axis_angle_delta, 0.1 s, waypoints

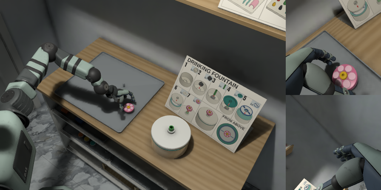R 445 -334 341, 54 83 16, 83 -55 4, 81, tips 13 -10 103, 18 89 104, 3 90 105, -11 90 102. L 497 413 48, 23 -23 -94, -70 -72 1, 70, tips 12 2 104, 20 -80 105, 5 -80 105, -8 -34 55. Camera 503 -506 1193, 5 65 -76, 100 -8 0

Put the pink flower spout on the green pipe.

right position: -0.1 0.0 0.0; rotation: 0.80 -0.57 0.17 0.1
left position: 0.4 -0.4 -1.4; rotation: -0.08 -0.99 0.10 0.2; gripper: 7.0; thumb: 0.1 0.0 0.0; index: 0.0 0.0 0.0; middle: 0.0 0.0 0.0; ring: 0.0 0.0 0.0
